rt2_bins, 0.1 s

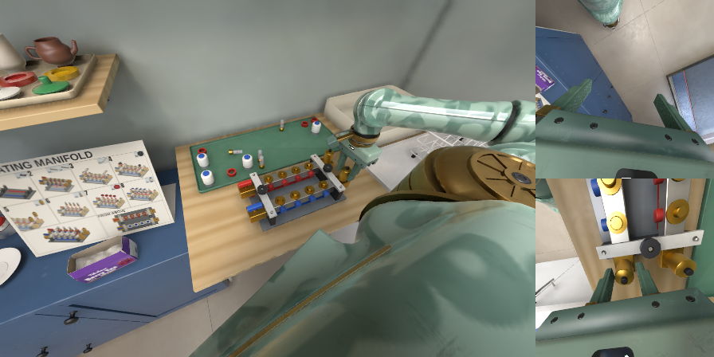R 229 -485 995, -1 0 -100, 96 -26 -1, 39. L 204 463 1123, 1 1 -100, -50 87 0, 110. Base. Head -42 50. Camera 108 -51 1414, 48 -43 -77, -67 -74 0

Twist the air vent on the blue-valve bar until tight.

0 128 128 128 129 127 137 153 128 128 128 128 128 128 0 128 128 128 128 128
